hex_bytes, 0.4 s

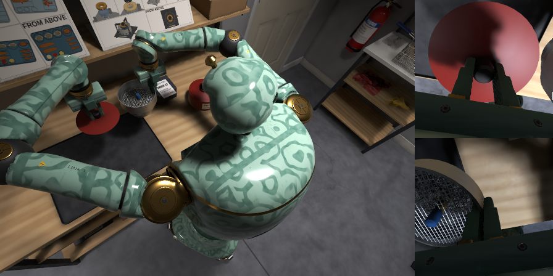R -152 663 611, 1 100 0, 81 -1 59, 3. L -335 648 452, 0 100 0, 81 0 59, 25. Base. Camera 900, 10 86 50, 99 -11 0

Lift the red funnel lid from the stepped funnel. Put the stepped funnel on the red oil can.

800800800800800800FFF800800800800800800FFD80846B807
